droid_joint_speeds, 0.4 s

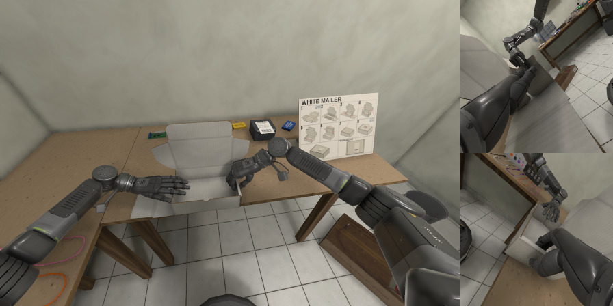R joints 58 41 -59 87 102 -65 -60, 489 -114 827, 2 19 -98, 2 98 19, 4, tips 16 37 123, 23 55 124, 5 56 123, -10 44 56, -22 42 51. L joints 53 37 -53 62 123 -77 -95, 501 154 783, -2 -46 -89, 13 88 -46, 28, tips 56 -104 74, 27 -142 99, 4 -153 102, -18 -145 97, -39 -121 87. Torso joints 254. Base. Head -10 38. Camera 113 -15 1350, 73 -13 -67, -17 -99 1

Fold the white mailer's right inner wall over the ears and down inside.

[0.00, 0.02, 0.01, 0.04, 0.02, -0.01, 0.00, 1.00, 0.000, 0.000, 0.000, 0.000, 0.000, 0.000, 0.000, 0.000, 0.000, 0.000, 0.000, 0.000, 0.000, 0.000, 0.000, -0.15, 0.39, 0.28, 0.33, 0.34, -0.12, 0.16, 0.71, 0.000, 0.000, 0.000, 0.000, -0.005, -0.005, 0.000, 0.000, 0.000, 0.000, 0.000, 0.000, -0.004, -0.008, -0.010, 0.002, 0.000, 0.000, 0.000, 0.00, 0.00]
